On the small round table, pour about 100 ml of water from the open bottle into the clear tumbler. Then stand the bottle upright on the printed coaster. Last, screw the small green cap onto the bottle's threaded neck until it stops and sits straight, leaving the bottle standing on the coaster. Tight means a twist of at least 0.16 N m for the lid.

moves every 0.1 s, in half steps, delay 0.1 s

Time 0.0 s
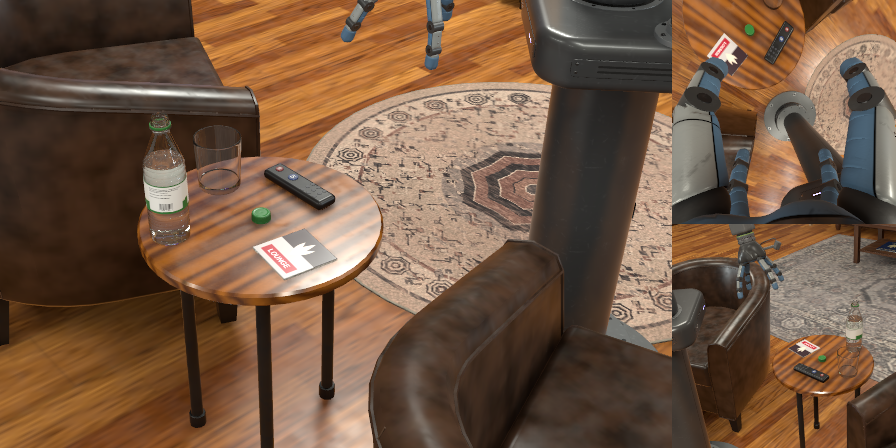C535 R527649583481596523584504554150t500414647i586500647m500586647r414500647e593527608

hold
R499500497
R497504492496502500500
R494512481491504500500
R490522466485506499500
R484530450476510499500
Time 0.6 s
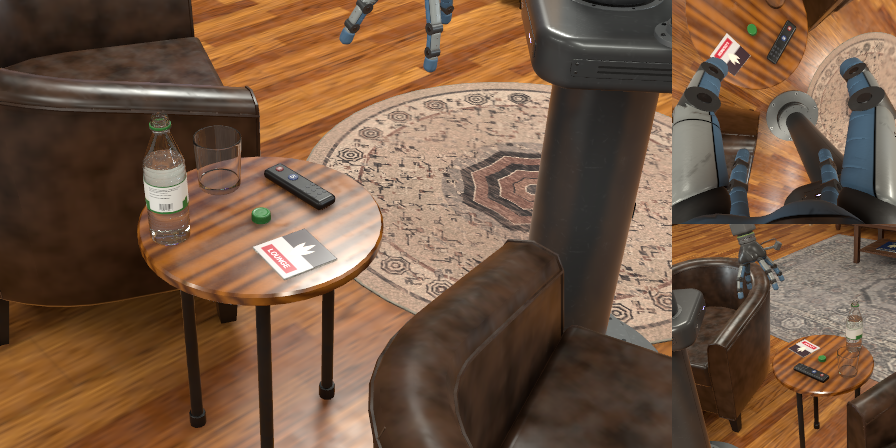C535 R526650581481596520585505553150t500414647i586500647m500586647r414500647e592527608

R477538433469514500500
R470544421462520501500e448518483
R461552407457524501500e438524476
R453556401454530502500e432530471
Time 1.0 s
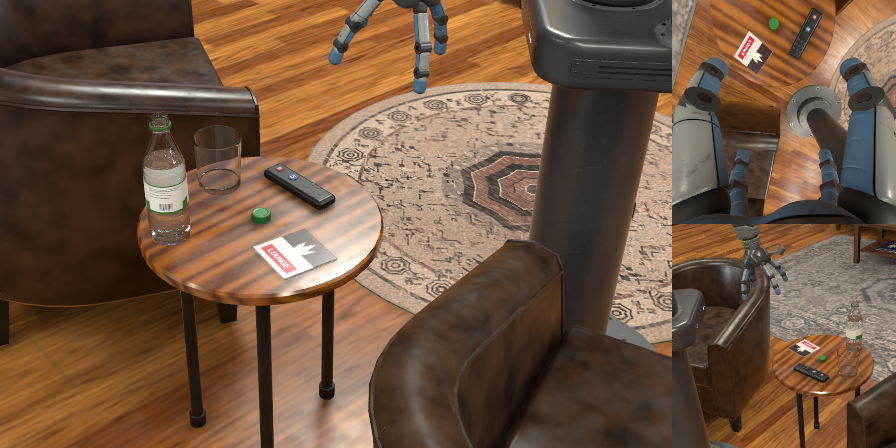C535 R523656571482598506589513544150t500414647i586500647m500586647r414500647e586529607

R439560397451534505500e424538469
R430562398449540508500e421544466
R417564406448546510500e418552462
R406568416451552514500
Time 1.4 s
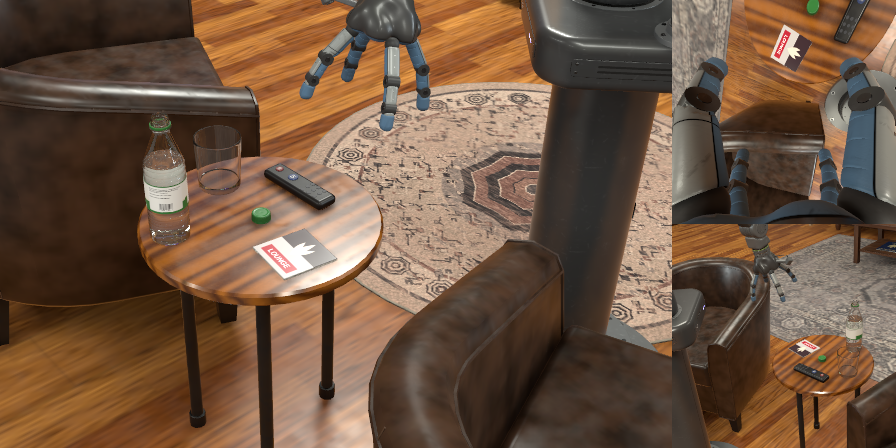C535 R514666554479596484595524522150t500414647i586500647m500586647r414500647e574534602

R394570430454556517500
R388574447458558522500
R384576468461560525500e425580452
R385578488466562528500e431586450
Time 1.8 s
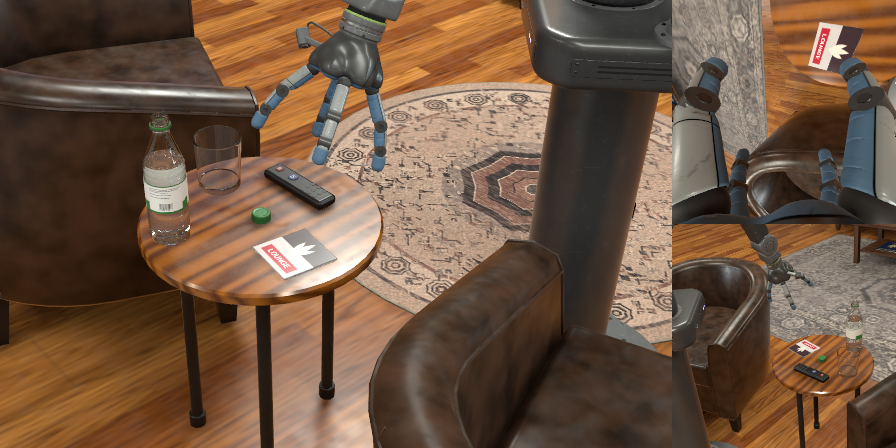C535 R497677542464588469593533487150t500414647i586500647m500586647r414500647e561544595

R386578513473562531500e437590451
R395576533481562533500e444592450
R404572551485558535500e453592450
R416568561491554536500e461592452
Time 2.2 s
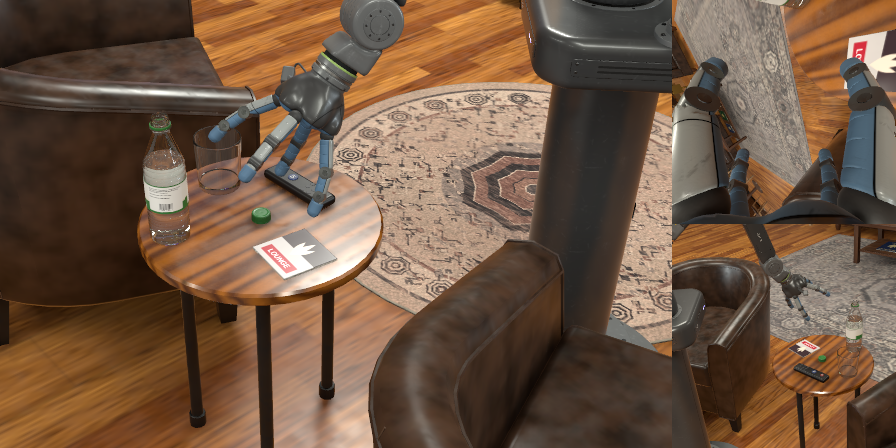C535 R479688543441576473577543452150t500414647i586500647m500586647r414500647e551558587

R429560572496550536500
R442552572498546535500
R455542574501542534500
R465534567503534530500
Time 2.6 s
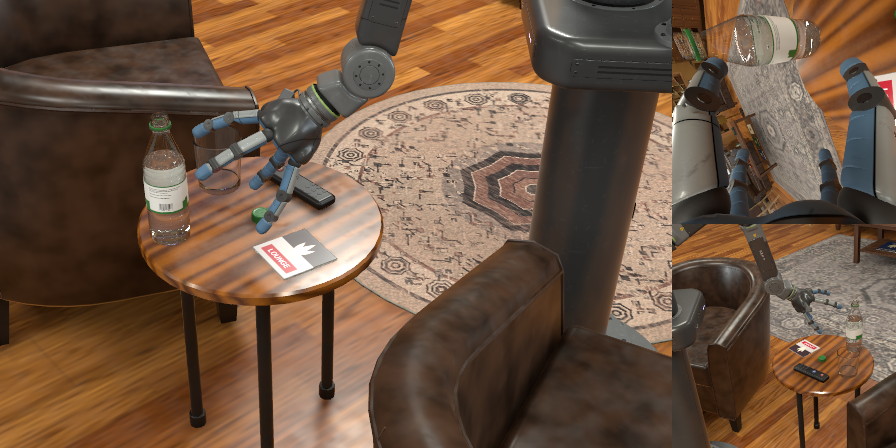C535 R467697554423563489552553433150t500414647i586500647m500586647r414500647e545572580

R474526561505528527500
R482520554505524522500
R489514541505518518500
R492510530503512513500
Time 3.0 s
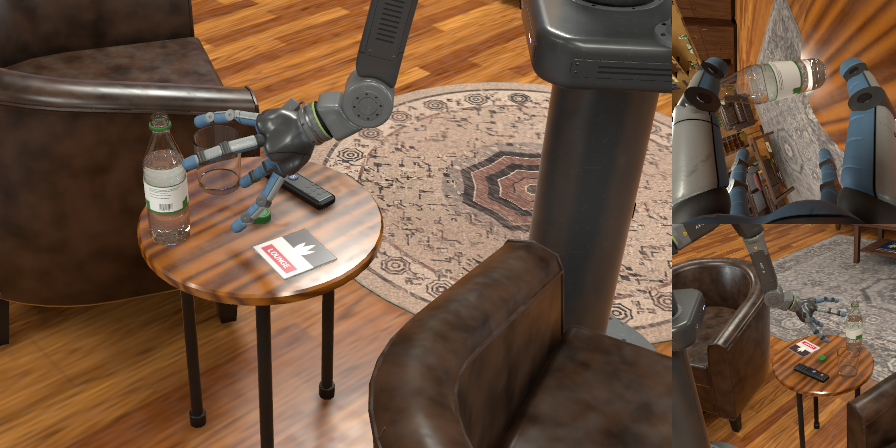C535 R462701564414551503533560427150t500414647i586500647m500586647r414500647e543582575

hold
R498502508
hold
hold
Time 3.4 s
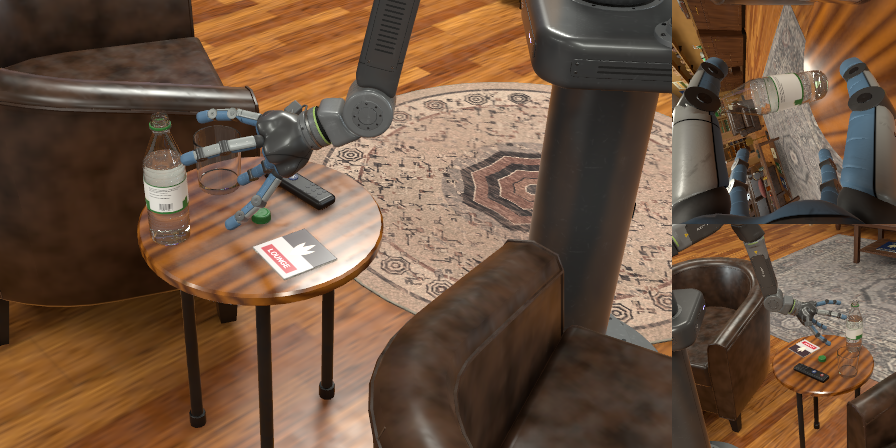C535 R462702567412547507528562427150t500414647i586500647m500586647r414500647e543585574

hold
hold
R498502499501500503500t500505500i495500500m500495500r505500500
R494506499500502504500
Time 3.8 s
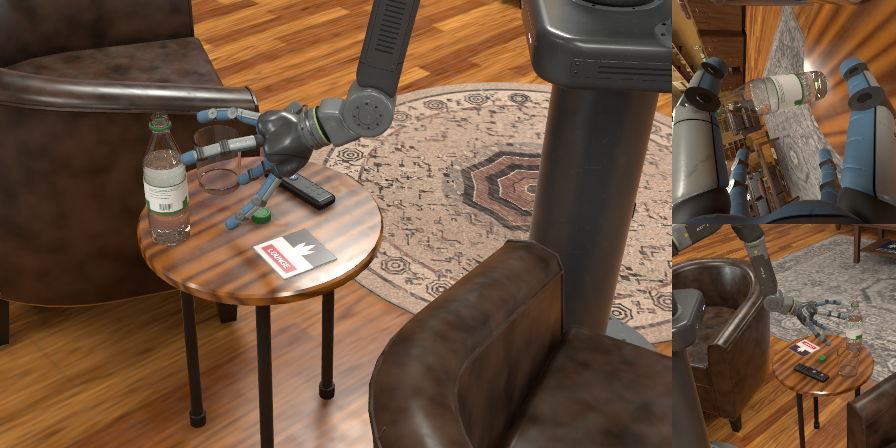C535 R462702567412547507528562427150t500414647i585500647m500585647r415500647e543585574

R482512500501502512500t500504500i496500500m500496500r504500500
R471520504502500519500t500503500i496500500m500496500r504500500
R464526505502500523500t500503500i496500500m500496500r504500500
R457528506502500528500t500503500i496500500m500496500r504500500
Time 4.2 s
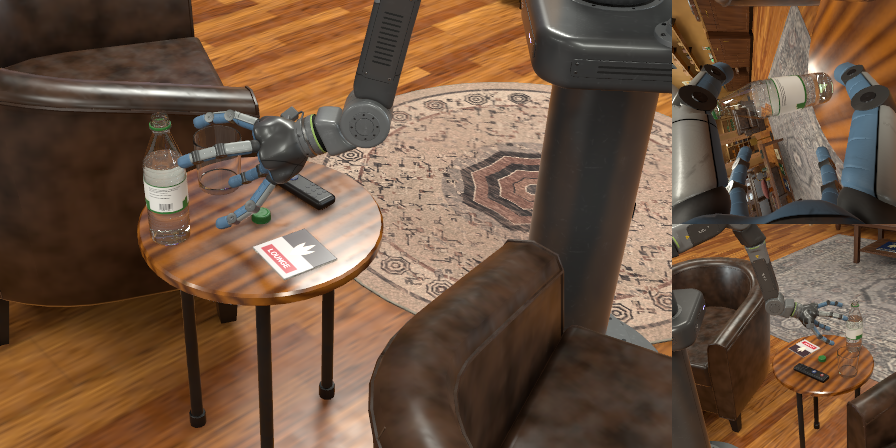C535 R459704568409541507523564427142t500421647i578500647m500579647r422500647e542589573

R455530505502500528500t500503500i496500500m500496500r504500500
R455530505504500529500t500503500i496500500m500496500r504500500
R458528504502500528500t500503500i496500500m500496500r504500500
R461526503503500526500t500503500i497500500m500496500r503500500
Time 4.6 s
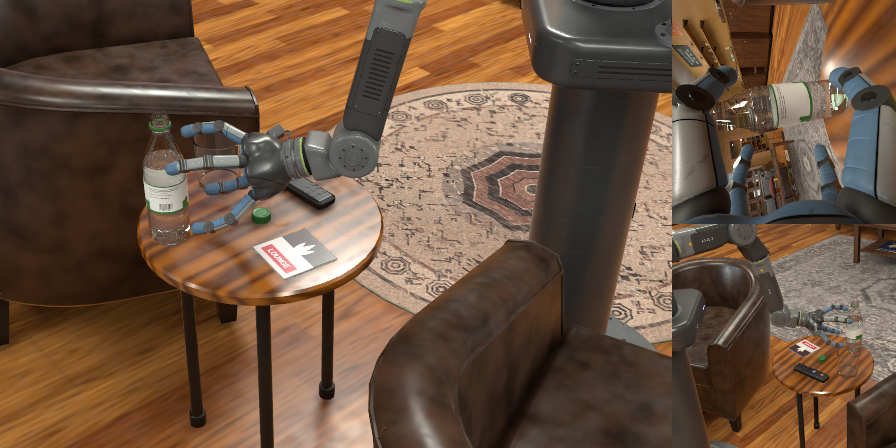C535 R451708568404527508513568428132t500425647i573500647m500573647r427500647e541603572

R464520505502500523500t500503500i497500500m500496500r503500500
R466516506503500521500t500503500i496500500m500496500r504500500
R469514505501500521500t500503500m500496500
R471514504500500518500t500503500i496500500m500496500r504500500
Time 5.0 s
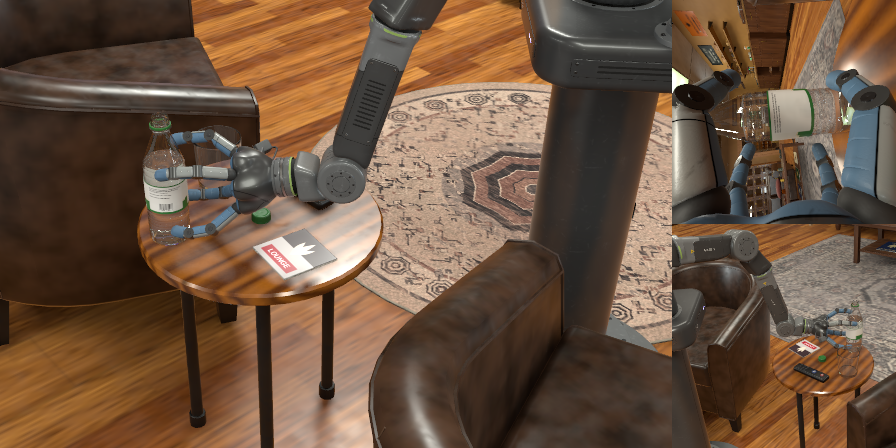C535 R445711569401514508504570429123t500429647i569500647m500569647r431500647e541616573

R479510501500500513500t500503500i496500500m500496500r504500500
R487506500t500503500i496500500m500496500r504500500
Rt500504500i496500500m500496500r504500500
R497502501501500503500t500504500i496500500m500496500r504500500
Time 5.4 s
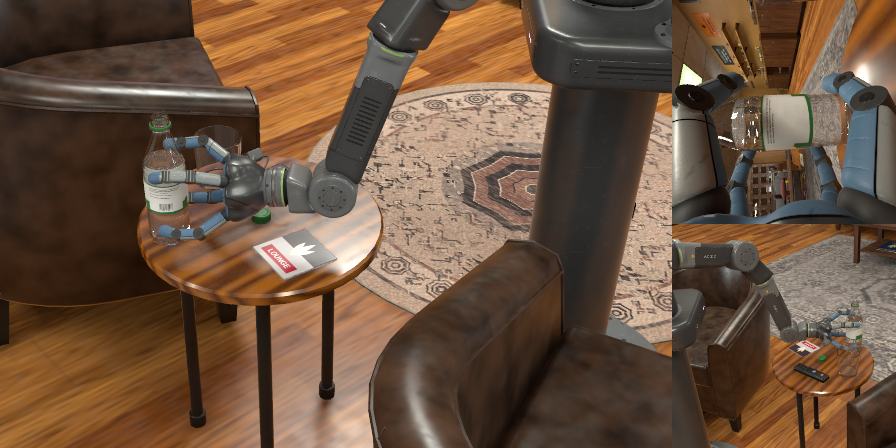C535 R442712569401507509499570429115t500433647i565500647m500564647r435500647e542624574

Rt500503500i496500500m500496500r504500500
Rt500503500i496500500m500496500r504500500
R500500500t500503500i496500500m500496500r504500500
Rt500504500i496500500m500496500r504500500
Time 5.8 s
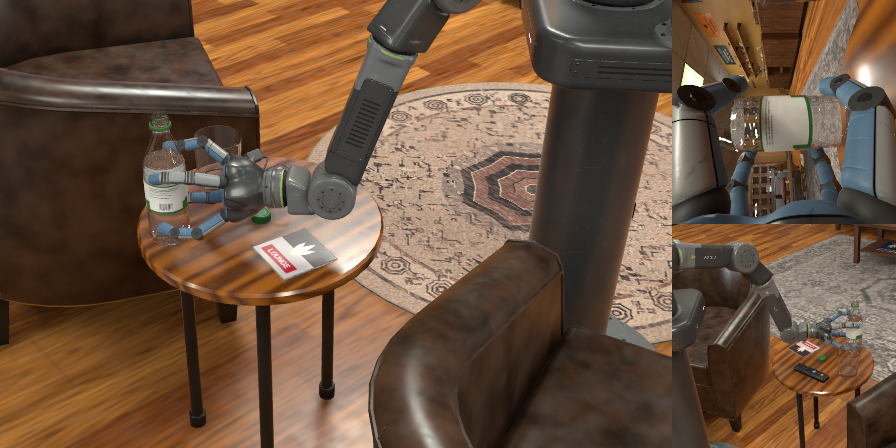C535 R442712569401506509498571429106t500437647i560500647m500559647r440500647e542625574

Rt500504500i496500500m500496500r504500500
Rt500504500i496500500m500496500r504500500
Rt500503500i495500500m500495500r505500500
Rt500503500i495500500r505500500
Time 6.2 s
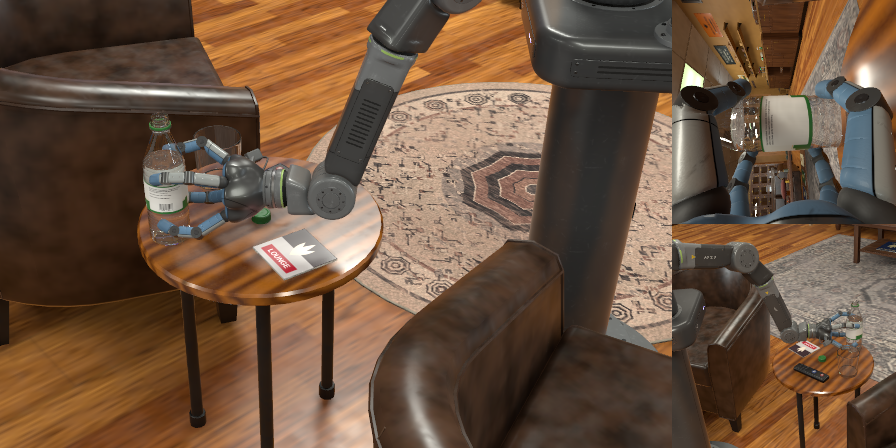C535 R442712569401506509499571429097t500442647i556500647m500555647r444500647e542625574

Rt500504500i495500500m500500499r505500500
Rt500504500i500500499m500501500r500500499
Rt500504500m500501500r499500500
Rt500505500
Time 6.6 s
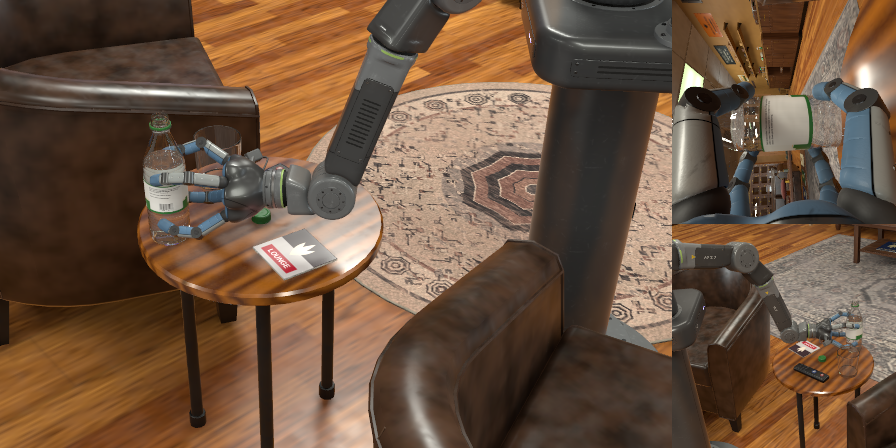C535 R442712569401506509499571429093t500446647i553500647m500555647r447500647e542625574

Rt500501500
Rt500504499i492500500m500492499r509500499
Rt500510498i484500498m500484498r517500497
Rt500514497i479500497m500479497r522499496
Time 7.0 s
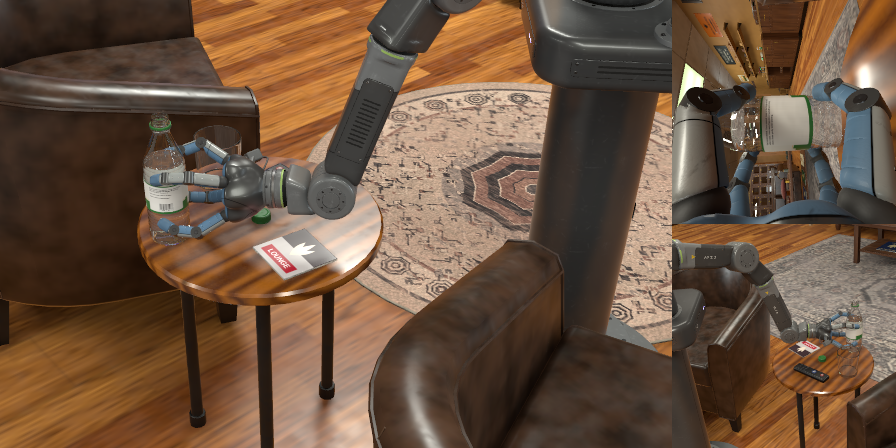C535 R442712569401506509498571429089t500448647i551500646m500553646r448501647e542625574

hold
R500498500t500513498i483502497m502484497r518498497
R500494500r517497497
R501480498i484503497
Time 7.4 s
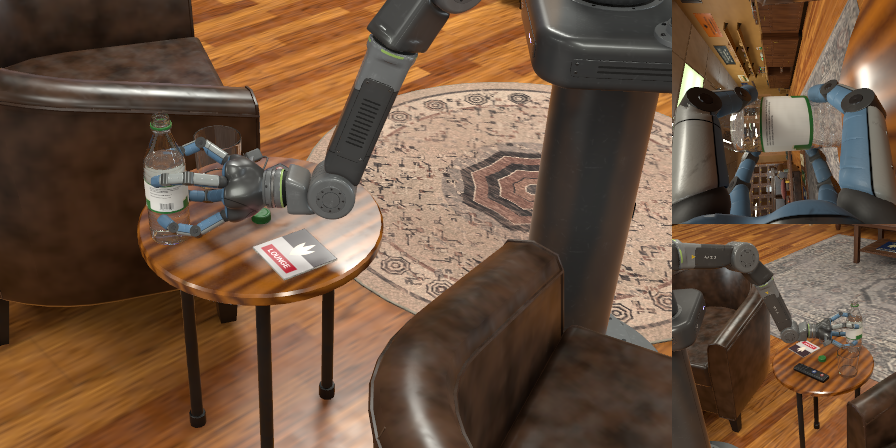C535 R442712569401507509499571429083t500450646i548498646m498549646r451502646e542625574

R503466499498500499500m503485497r517496497
R506454501493500496500
R510450503487500494500t500510498i483503497r517493497
R520456505478500489500
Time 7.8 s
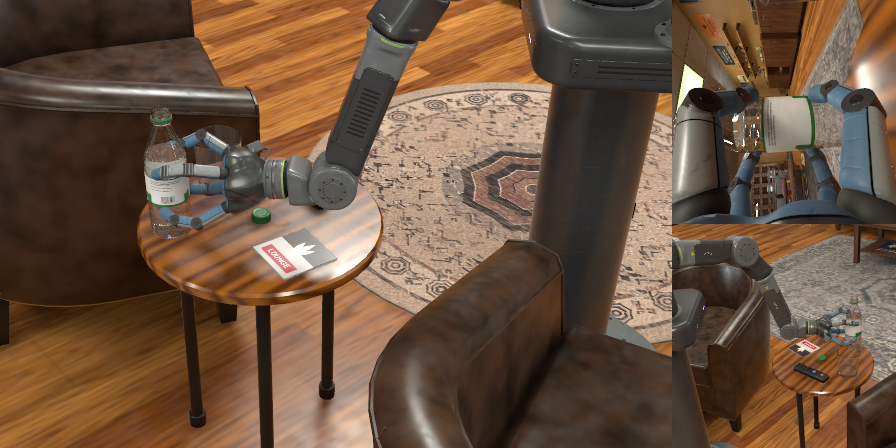C535 R443708569401508508500569428082t500451646i548499646m499549646r451503646e541620573

R525464508470500488500
R530472511465500485500i483504497m504484498r516492497
R535480511463500484500
R536486509462500481500i483505497r516491497e487432527
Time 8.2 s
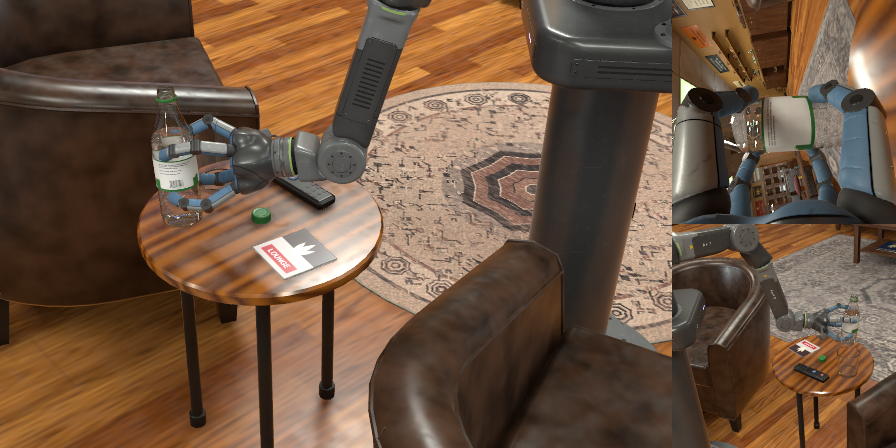C535 R447702570402516506504557418082t500451646i548499646m499549646r451503646e540608574

R537492511461500481500
R535496511461500481500
R535500511461500481500m505485497r516490497
R535504511462500481500
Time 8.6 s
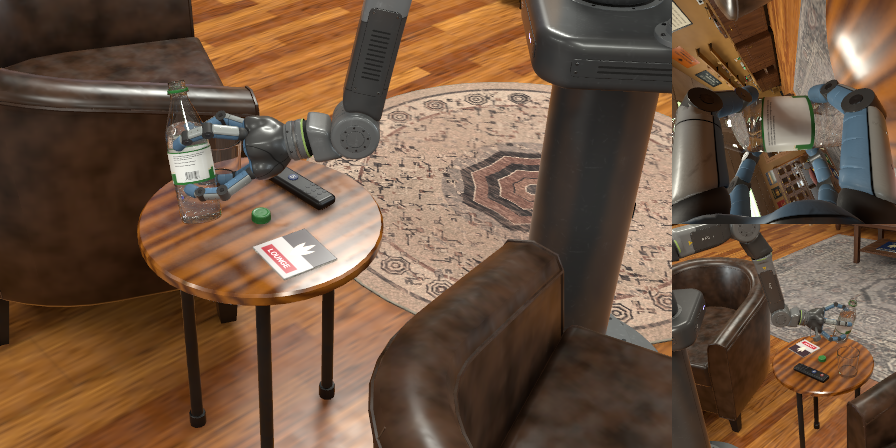C535 R452702572404527502509538408082t500451646i548499646m499549646r451502646e538598578

R536508513462500481500
R537510511461500483500
R537510511461500483500i483506496r516489497
R535510511461500483500
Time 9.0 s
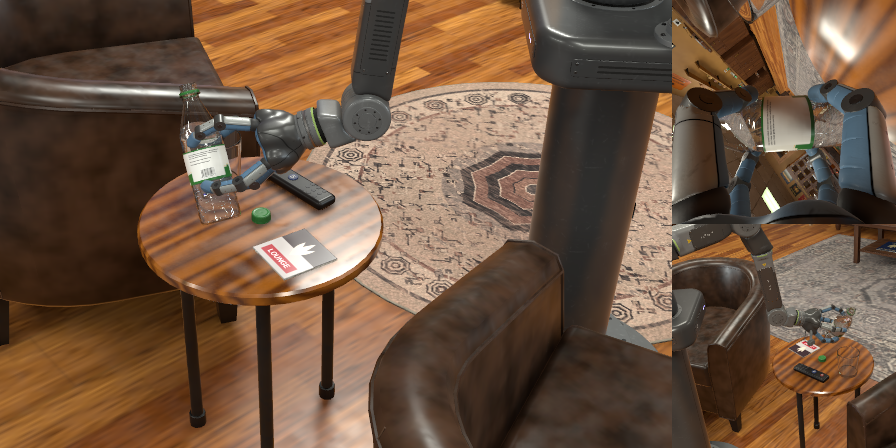C535 R458703574407536495512517402082t500451646i548498646m499549646r451502646e536592584

R536512513461500481500
R536514513461500481500
R538516514459500480500i483507497m506486498r516489497
R538520514461500481500
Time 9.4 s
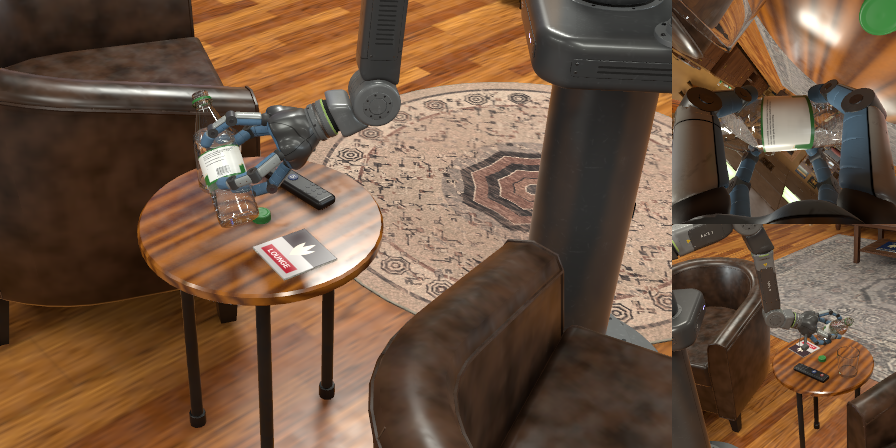C535 R464706575411544487512495401082t500450646i548498646m499548646r451501646e534589591

R536522513461500481500e483504565
R531524513466500483500
R526522511471498486500
R519516507480498490500t500516498i479502496m501481496r521499496
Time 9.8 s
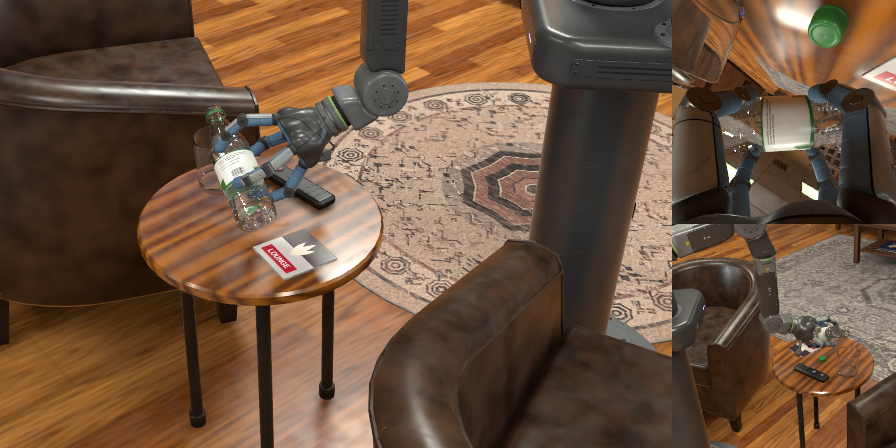C535 R469710577416549477510474404082t500450646i548498646m499548646r451501646e532588600

R513510504
hold
R504502502496500500500
Rt500516497i478503496m502481496r521496496
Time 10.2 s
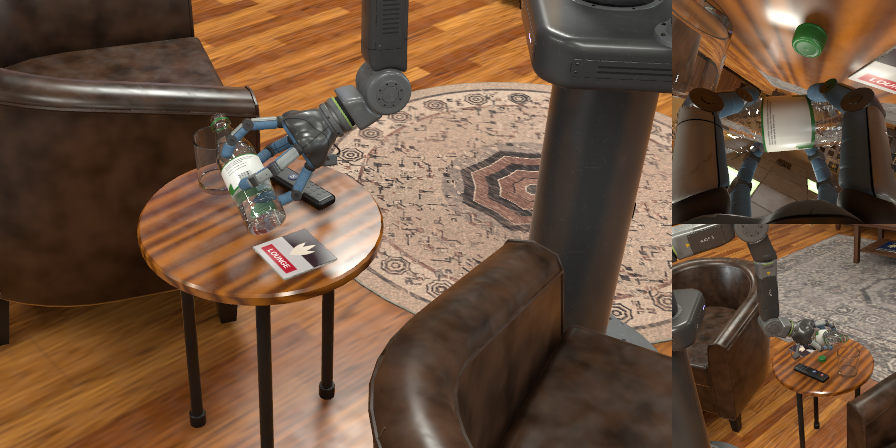C535 R471712578417550474510467406079t500452646i549497646m498547646r453504646e531590605

hold
R500498500500500500500
hold
hold
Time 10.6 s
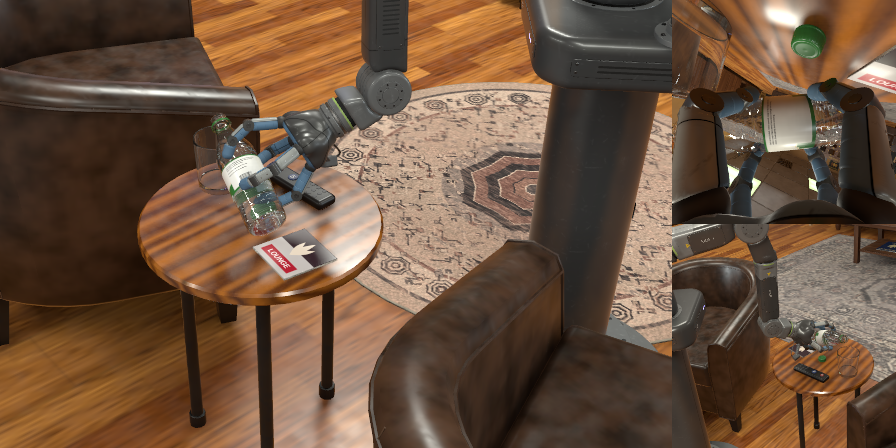C535 R471712578417549473510466406078t500452646i549496646m498546646r453505646e531590605

hold
R500498500
hold
hold
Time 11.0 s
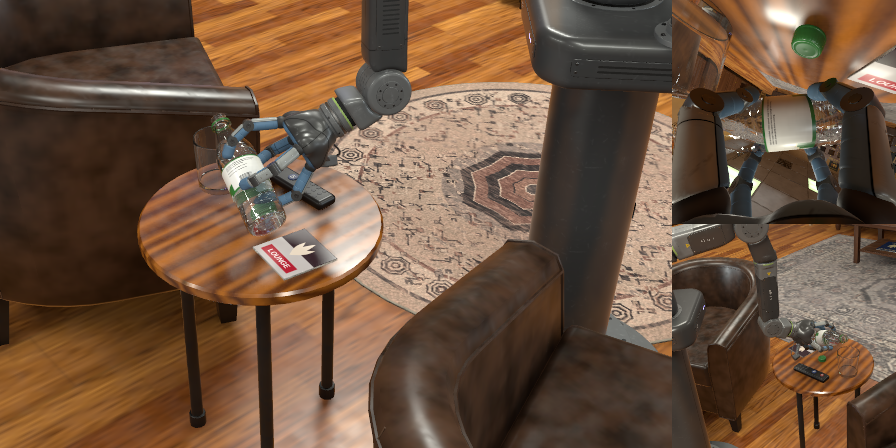C535 R471712578417550473510466406078t500452646i549496646m498546646r453505646e531590605

hold
hold
hold
hold
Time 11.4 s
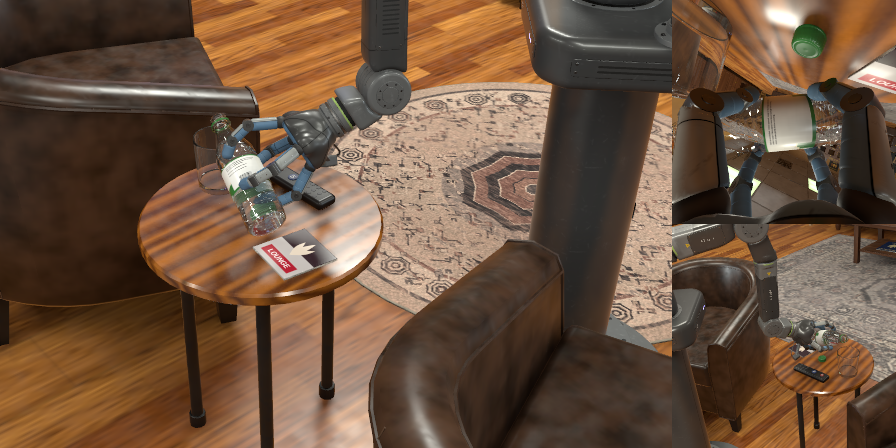C535 R471712578417550473510466406078t500452646i549496646m498546646r453505646e531590605

hold
hold
hold
hold
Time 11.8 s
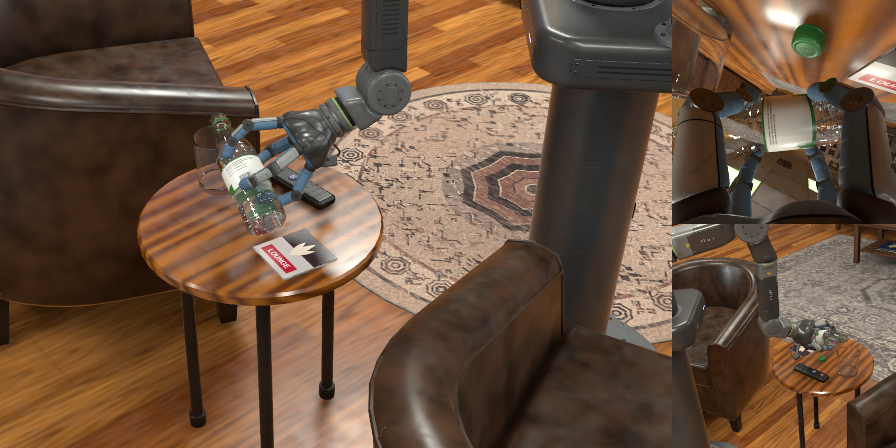C535 R471712578417550473510466406078t500452646i549496646m498546646r453505646e531590605

hold
hold
hold
hold
